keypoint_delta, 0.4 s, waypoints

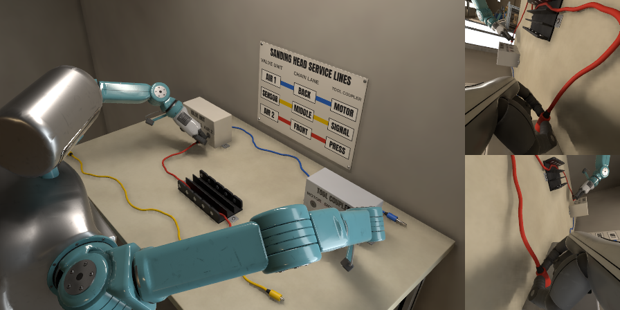R 270 745 734, 41 85 34, -65 0 76, 4, tips 18 33 106, 18 59 108, 6 45 63. L -111 745 1190, 40 85 35, -66 0 75, 4, tips 18 -33 107, 18 -58 108, 6 -45 63. Base. Camera 774, 0 56 83, 100 0 0

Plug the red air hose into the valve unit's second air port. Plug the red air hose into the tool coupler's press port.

R504497503497499504503499497t501508496i502490495m500500500 L500495504504500497498500504t501481489i505521485m500500500 B500500500
